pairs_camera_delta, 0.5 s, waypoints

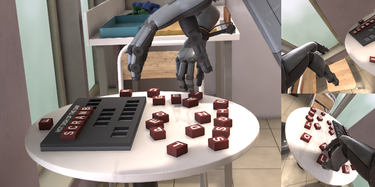R 157 -27 1380, 5 96 28, -59 25 -77, 42, tips 17 17 123, 26 76 125, 6 76 125, -13 40 66. L 52 -44 793, 6 96 28, 100 -6 -2, 96, tips 17 13 122, 29 -106 123, 6 -107 125, -18 -107 121. Base. Camera 419, -6 -96 -28

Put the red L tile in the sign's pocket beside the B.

R: position x=+4 y=+5 z=+4 rotation rx=-0.2 ry=-0.8 rz=-0.7 thumb thumb_x=+0 thumb_y=+0 thumb_z=+0 index index_x=+0 index_y=+0 index_z=+0 middle middle_x=+0 middle_y=+0 middle_z=+0 ring ring_x=+0 ring_y=+0 ring_z=+0 | L: position x=+0 y=+0 z=+0 | base forward=+0 left=+0 turn_left=+0.0
